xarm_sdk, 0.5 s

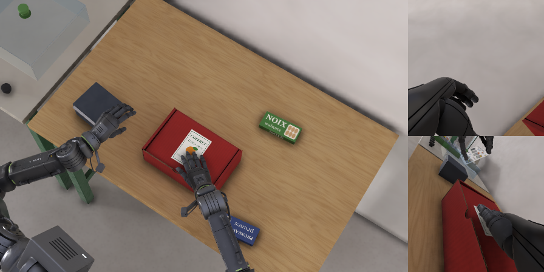R 554 -60 68, 13 16 -98, 61 77 21, 25, tips 47 87 62, 22 121 81, 4 129 86, -15 122 82, -33 103 71. L 578 193 171, 80 -19 -57, -56 13 -82, 60, tips 13 -3 105, 17 -75 105, 4 -76 106, -11 -76 102, -23 -77 91. Base. Camera -5 -433 1905, 35 21 -91, 55 -84 1
right.set_servo_cartesian([554.0, -60.5, 68.1, 167.9, 0.1, 141.6])
right.set_gripper_position(263)
right.move_thumb(46.9, 87.3, 62.5)
right.move_index(22.1, 120.9, 81.2)
right.move_middle(3.8, 128.7, 85.7)
right.move_ring(-14.8, 121.8, 81.8)
right.move_little(-33.1, 103.5, 71.1)
left.set_servo_cartesian([577.8, 192.6, 171.4, -125.0, -0.1, -103.6])
left.set_gripper_position(635)
left.move_thumb(12.8, -2.6, 104.6)
left.move_index(17.2, -75.2, 105.5)
left.move_middle(3.6, -75.6, 105.6)
left.move_ring(-10.6, -76.0, 102.0)
left.move_little(-23.4, -77.4, 90.9)
base.move(0.0, 0.0, 0.0)

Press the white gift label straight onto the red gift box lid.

right.set_servo_cartesian([546.6, -63.1, 69.4, 168.1, 0.0, 140.8])
right.move_thumb(46.9, 87.4, 62.6)
right.move_index(22.1, 120.8, 81.3)
right.move_middle(4.1, 129.2, 85.2)
right.move_ring(-15.0, 121.3, 82.0)
right.move_little(-33.1, 103.0, 71.5)
left.set_servo_cartesian([578.7, 192.3, 171.0, -125.1, -0.1, -103.6])
left.set_gripper_position(634)
left.move_thumb(12.7, -2.6, 104.5)
left.move_index(17.2, -75.7, 105.1)
left.move_middle(3.6, -75.8, 105.6)
left.move_ring(-11.0, -75.6, 101.7)
left.move_little(-23.5, -77.6, 91.0)
base.move(0.1, -0.1, 0.0)
